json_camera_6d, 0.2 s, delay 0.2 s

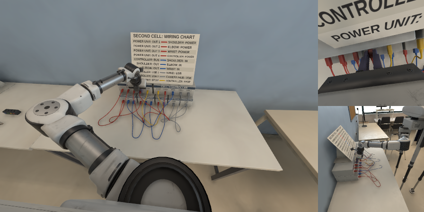R -135 -108 761, 3 33 94, 100 6 -5, 12. Base. Head 5 49. Camera 626, 0 -66 -75
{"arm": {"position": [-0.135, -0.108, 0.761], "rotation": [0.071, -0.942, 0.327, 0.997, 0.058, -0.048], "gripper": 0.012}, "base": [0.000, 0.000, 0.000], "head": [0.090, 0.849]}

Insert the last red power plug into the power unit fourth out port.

{"arm": {"position": [-0.134, -0.108, 0.760], "rotation": [0.072, -0.942, 0.329, 0.997, 0.058, -0.051], "gripper": 0.023}, "base": [0.000, 0.000, 0.000], "head": [0.088, 0.849]}
